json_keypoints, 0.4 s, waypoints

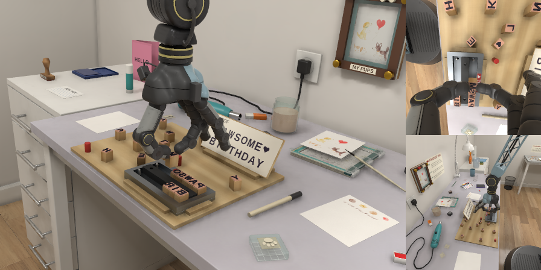R 538 -179 69, -1 0 -100, 100 -5 -1, 12, tips 0 -20 158, 30 110 168, 0 16 161, -30 110 167. Base. Camera 75 -712 399, 66 65 -38, 72 -70 5
{"arm": {"points": [538.5, -179.4, 189.1, 521.7, -178.6, 69.1, 554.0, -180.1, 69.0], "thumb": [0.0, -19.6, 158.0], "index": [30.3, 110.4, 167.6], "middle": [0.0, 16.1, 160.5], "ring": [-30.3, 110.5, 167.4]}, "base": [0.0, 0.0, 0.000]}

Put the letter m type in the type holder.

{"arm": {"points": [540.2, -178.5, 179.6, 529.5, -178.1, 59.6, 549.5, -179.0, 59.5], "thumb": [0.0, -17.9, 157.0], "index": [30.3, 110.1, 167.9], "middle": [0.0, 12.6, 159.0], "ring": [-30.3, 110.6, 167.3]}, "base": [-0.8, 0.0, 0.000]}
